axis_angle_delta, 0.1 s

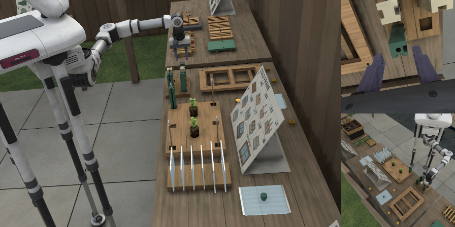R 826 51 164, 1 0 -100, -80 59 -1, 44. Base. Camera -204 -1475 1058, 42 71 -56, 81 -57 -11

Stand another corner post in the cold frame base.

position: 0.0 0.0 -1.7; rotation: 0.62 0.78 0.03 0.3
